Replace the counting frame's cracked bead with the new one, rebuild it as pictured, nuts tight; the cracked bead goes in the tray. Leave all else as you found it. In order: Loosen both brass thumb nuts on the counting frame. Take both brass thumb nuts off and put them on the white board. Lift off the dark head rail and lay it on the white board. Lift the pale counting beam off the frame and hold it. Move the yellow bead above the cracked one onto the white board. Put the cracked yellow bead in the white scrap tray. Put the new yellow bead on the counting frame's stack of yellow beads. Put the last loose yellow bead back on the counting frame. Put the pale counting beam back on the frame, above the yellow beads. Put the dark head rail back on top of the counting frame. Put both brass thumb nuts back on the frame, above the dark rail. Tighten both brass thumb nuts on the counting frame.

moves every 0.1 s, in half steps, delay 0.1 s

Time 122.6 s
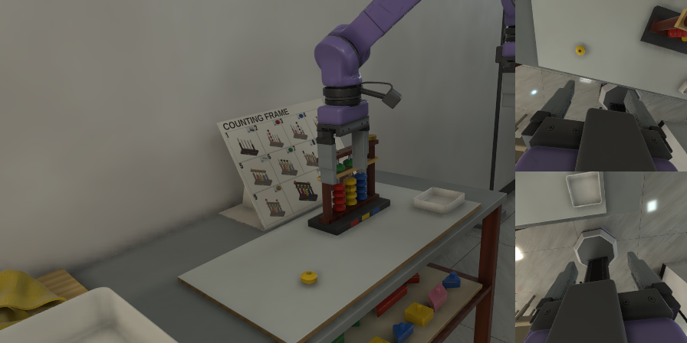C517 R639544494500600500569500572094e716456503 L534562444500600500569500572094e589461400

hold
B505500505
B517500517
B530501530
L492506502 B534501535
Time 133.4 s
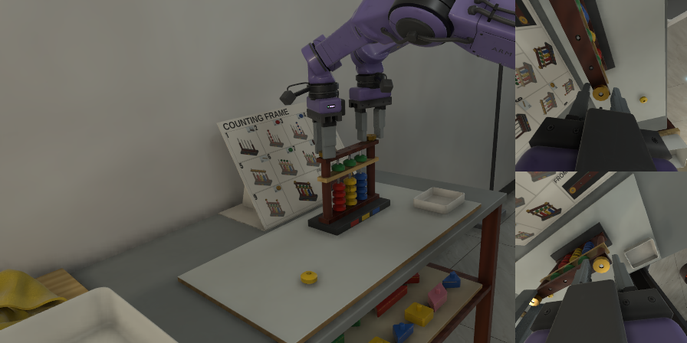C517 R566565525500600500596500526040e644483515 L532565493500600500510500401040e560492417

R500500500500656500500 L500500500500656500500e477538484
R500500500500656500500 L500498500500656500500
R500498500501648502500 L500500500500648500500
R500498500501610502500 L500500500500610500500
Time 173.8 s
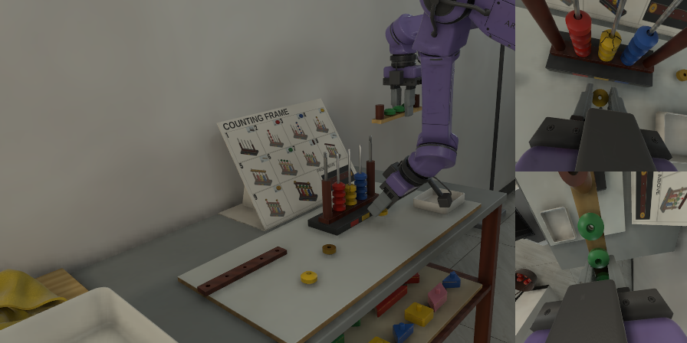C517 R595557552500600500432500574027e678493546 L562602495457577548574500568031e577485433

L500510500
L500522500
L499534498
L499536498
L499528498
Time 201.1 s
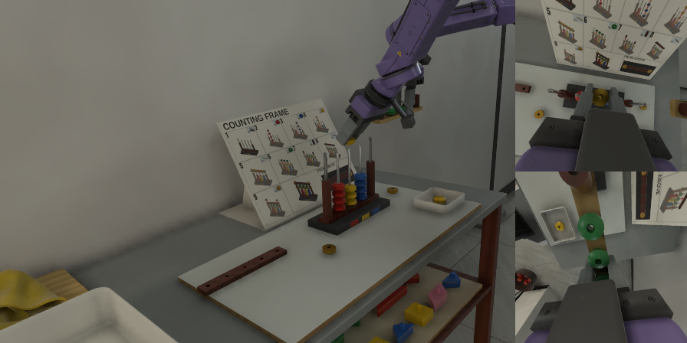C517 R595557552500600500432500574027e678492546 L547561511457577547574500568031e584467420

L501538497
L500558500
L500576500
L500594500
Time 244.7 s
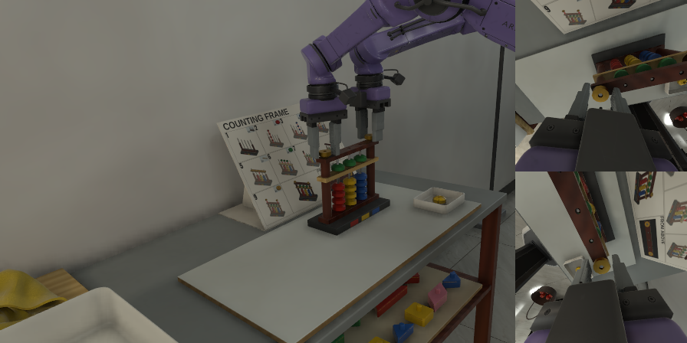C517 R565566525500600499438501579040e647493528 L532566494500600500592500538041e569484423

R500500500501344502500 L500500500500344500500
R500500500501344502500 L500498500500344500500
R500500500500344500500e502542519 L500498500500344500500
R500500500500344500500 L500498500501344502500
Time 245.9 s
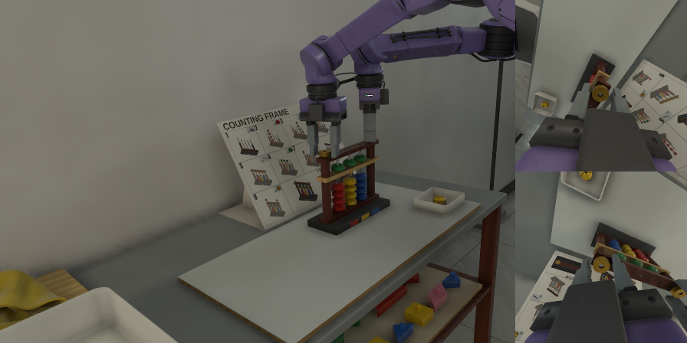C517 R565566525500600500478500402040e648510536 L532566494500600500412500548041e584480435

hold
hold
R502500499500522500460 L500498500500522500460
R502500499500550500500 L500498500500550500500
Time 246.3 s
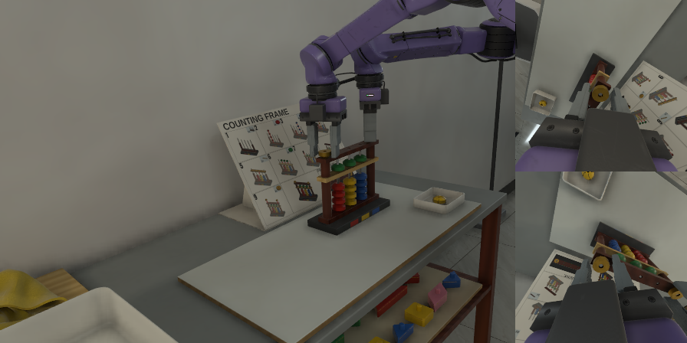C517 R565566525500600500479500402038e648510536 L532566494500600500412500547041e584480436

R502500499500590500500e501482497 L500500500500590500500
R501500497500622500500 L500500500500622500500
R501500497500644500500 L500500500500642500500
R501500497500654500500e499462487 L500500500500652500500
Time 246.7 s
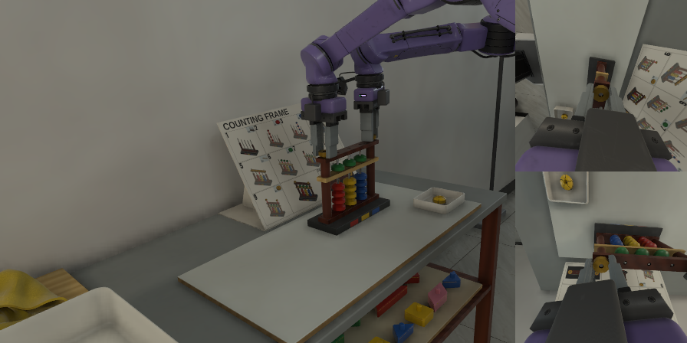C517 R565566525500600500438500421029e648508535 L532566494500600499442500581028e582480434

R501500497500656500500 L498500501500656500500
R499500498500656500500e497466484 L498500501499658498500
R498500496499658498500 L498500501499658498500
R498500496499658498500 L498500501499658498500
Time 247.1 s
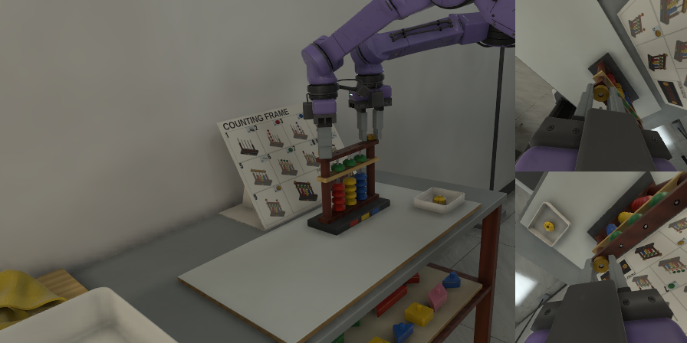C517 R565566525500600500400500492029e648502533 L532566494499600500520500598028e577480430

R498500496498658501500e494462478 L498500501499656498500
R498500496500658500500 L498500501499656498500
R498500496500658500500 L501500502500658500500e459520469
R496500497500660500500 L501500502502658499500
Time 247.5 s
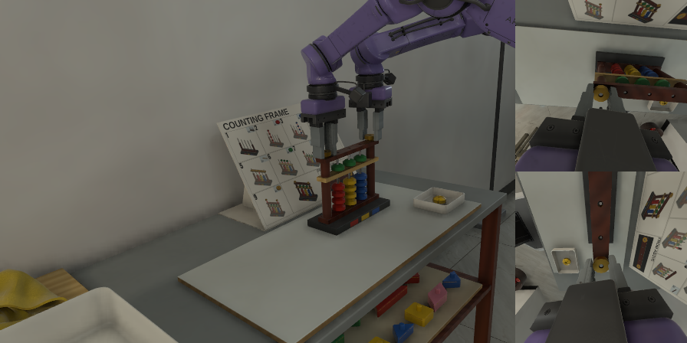C517 R566566525500600500427500569029e648496530 L532566494500600499586501551028e572483426

R496500497500660500500e493468470 L501500502502658499500
R496500497500660500500 L501500502501658497500
R497500499500658500500 L500500500499658498500
R497500499500658500500 L500500500499656498500
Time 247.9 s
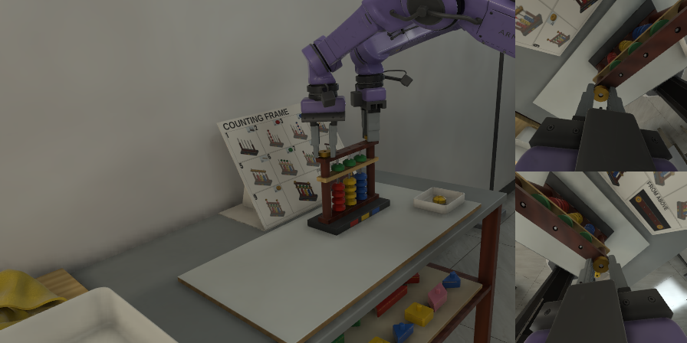C517 R566566525501600500503500600029e647490526 L532566494499600500595501469027e566486421

R496500500500658500500e493470461 L500500500499656498500
R496500500501658502500 L500500500499656498500
R496500500501658502500 L500500500499656498500e471536481
R496500502501658502500 L500500500499658498500
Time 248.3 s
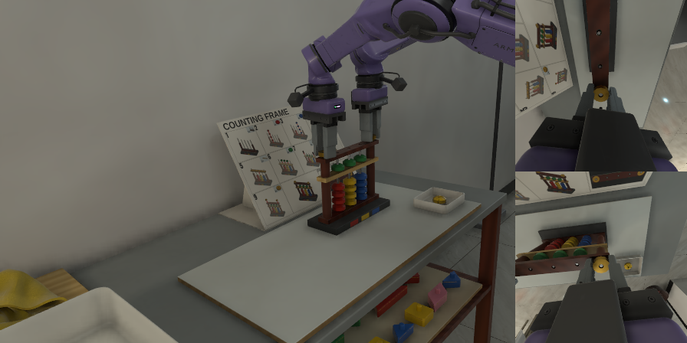C517 R566566525501600500576500565028e645486520 L532566494500600500541500409027e561490418

R498500501500660500500 L500500500500658500500
R498500501500660500500e488482455 L500500500500658500500
R498500501502660499500 L500500500500656500500
R498500501502650499500 L500500500500648500500
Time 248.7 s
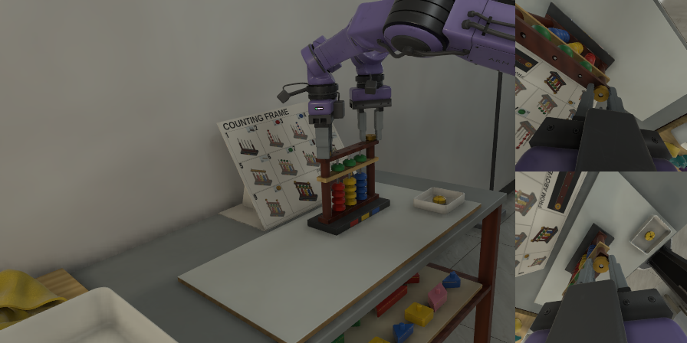C517 R565566524500600499599500486028e643482513 L532566494500600500459500409027e557496415

R498500501502610499500 L500500500500610500500e487528491
R498500501502564499500
hold
hold
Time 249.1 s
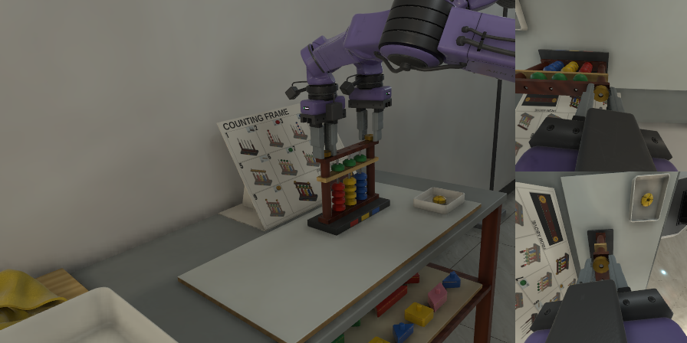C517 R565566525500600500576500434028e641480507 L532566494500600500416500445027e555500414

R500500500500502500500
hold
hold
R500500500500476500514 L500500500500478500514
R500500500500450500512 L500500500500450500513
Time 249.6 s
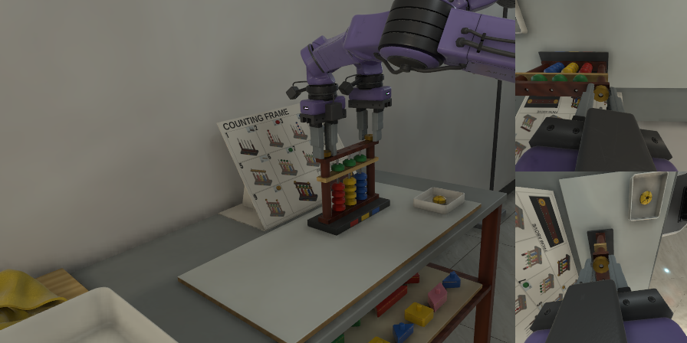C517 R565566525500600500574500433028e641480506 L532566494500600500416500446027e555500413

R500500500500410500500e509508533 L500500500500410500500
R501500502500378500500 L500500500500380500500
R501500502500358500500 L501498502500358500500e517470512
R501500502500348500500 L500500500500348500500
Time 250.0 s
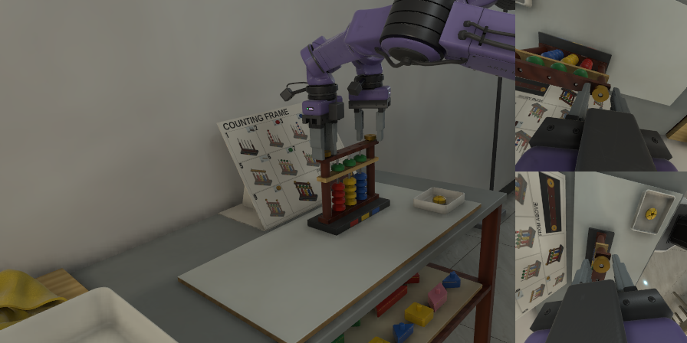C517 R565566524500600500593500464040e642481510 L531566494500600500441500420040e556498414

R500500500500344500500 L500500500500344500500
R500500500500344500500 L500500500500344500500
R500500500498344501500e513526547 L500500500500344500500e524470518
R500500500498344501500 L500498500500344500500
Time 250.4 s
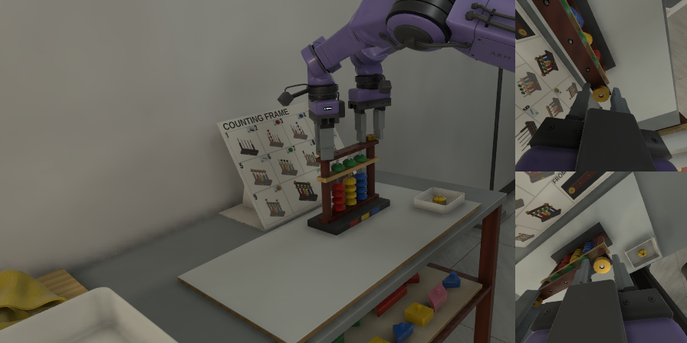C517 R565566525500600500590500544040e644484517 L532566494500600500518500402040e559493416

R500500500498344501500 L500498500500344500500
R500500500501344502500e510532540 L499498498500342500500
R500500500501344502500 L500498500500342500500
R500498500501344502500 L500498500500342500500
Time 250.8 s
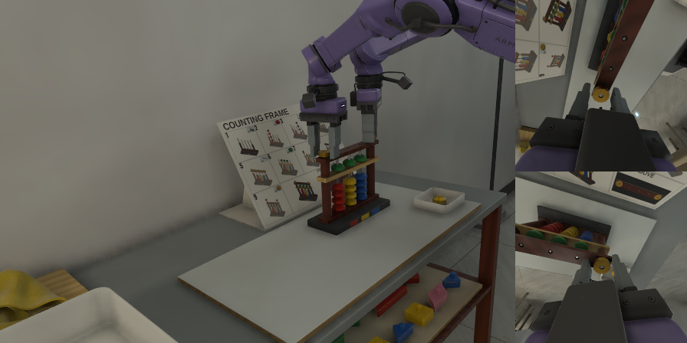C517 R565566525500600499527501596040e646488523 L532566494500600500585500447040e564488419

R500498500500344500500e506538532 L500500500500344500500
R501500502500344500500 L500500500500344500500
R500500500500342500500 L500500500500344500500e531482523
R500500500501342502500 L500498500500344500500
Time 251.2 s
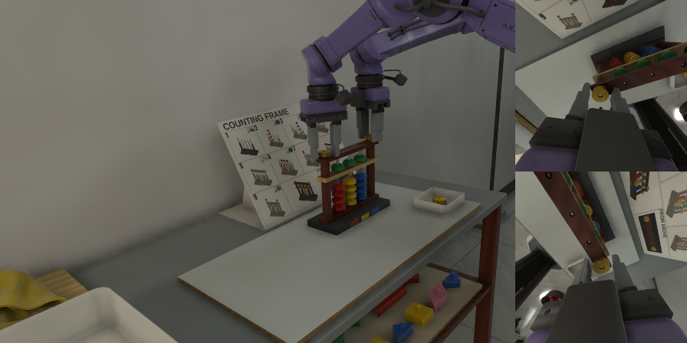C517 R565566524500600499447501585040e647494528 L532566494500600500596500528040e569484424

R500500500501344502500e505540524 L500498500502344499500
R500500500501344502500 L500498500502344499500
R500500500500344500500 L500500500500344500500
R500500500500344500500e503540516 L500500500500344500500
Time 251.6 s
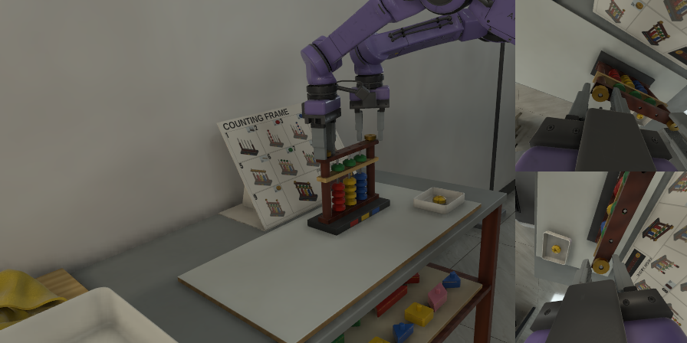C517 R565566524500600500401500517040e648500532 L532566494500600500543500590040e574481427

R500500500500344500500 L500498500500344500500
R500500500501344502500 L500498500501344502500
R501500502501344502500e502542514 L500500500500342500500
R500500500501350502500 L500500500500350500500
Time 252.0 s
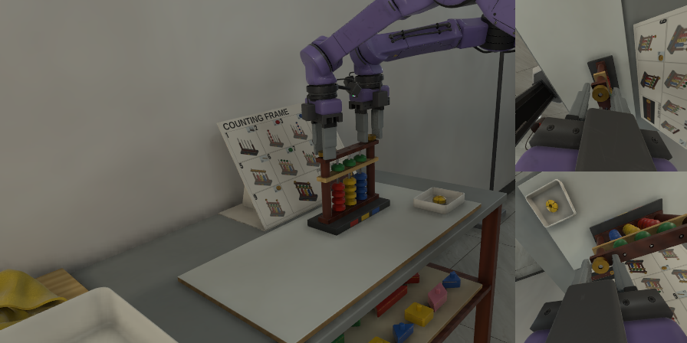C517 R565566525500600500421500438040e648505534 L532566494500600500462500592040e580480432

R500500500500390500500 L500500500500390500500
R500500500500436500500 L500500500500436500500
hold
hold
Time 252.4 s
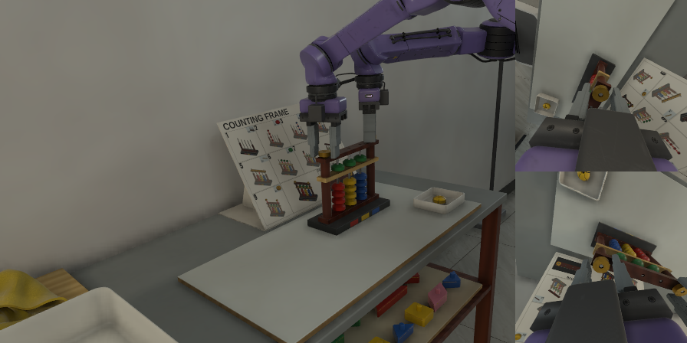C517 R565566525500600500476500403040e648510536 L532566494500600500413500549040e584481436

R502500499500498500500 L500498500
hold
R500500500500504500460 L500498500501504502460
R500500500500522500500 L500500500500522500500
